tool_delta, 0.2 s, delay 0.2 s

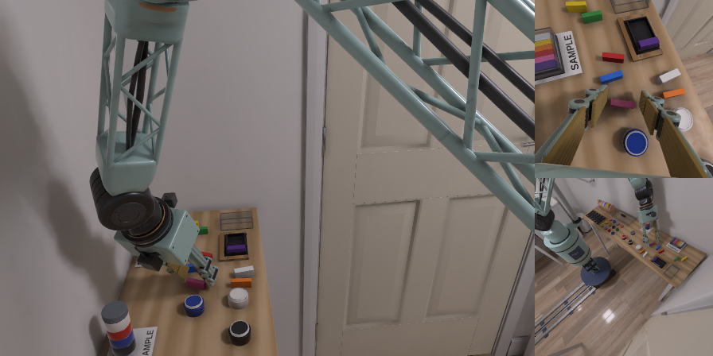R -181 578 691, 17 87 47, 94 0 -33, 62. Camera 618, -1 44 90, 100 3 0

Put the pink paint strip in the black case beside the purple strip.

R500500499500500500479
